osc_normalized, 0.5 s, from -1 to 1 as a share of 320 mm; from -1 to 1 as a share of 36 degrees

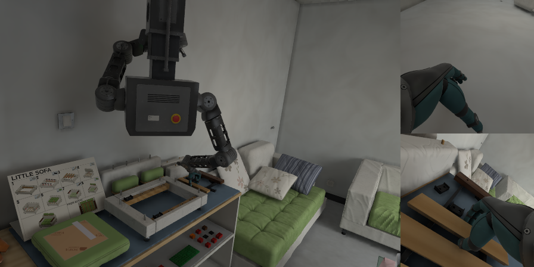R 354 -329 46, -1 0 -100, 55 -83 -1, 42, tips 15 18 124, 23 75 125, 7 75 126, -10 42 58. L 530 -138 911, 67 51 -54, -71 65 -27, 96, tips 15 12 123, 21 -106 124, 4 -106 125, -13 -107 122. Base. Camera -1275 223 864, 91 -32 -25, -31 -95 9

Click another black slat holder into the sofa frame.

[0.039, -0.003, 0.087, 0.001, 0.000, -0.020, 0.07, -0.001, -0.010, 0.000, 0.000, 0.009, 0.000, 0.000, 0.010, 0.000, 0.000, -0.004, 0.009, 0.000, 0.000, 0.000, 0.000, 0.000, 0.000, -1.00, 0.000, 0.000, 0.000, 0.000, 0.000, 0.000, 0.000, 0.000, 0.000, 0.000, 0.000, 0.000, 0.000, 0.000, 0.000]
